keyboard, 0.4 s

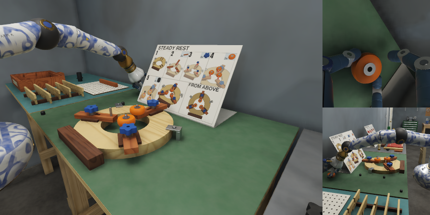R -84 252 971, 46 80 38, 86 -29 -42, 53, tips 0 -37 146, 26 15 145, -30 19 147. Base. Camera 279, 0 35 94, 100 1 0

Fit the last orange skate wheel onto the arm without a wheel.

> a28 r38 w1 k1 q3 thumb 0 -2 1 index 3 2 1 middle -2 1 1
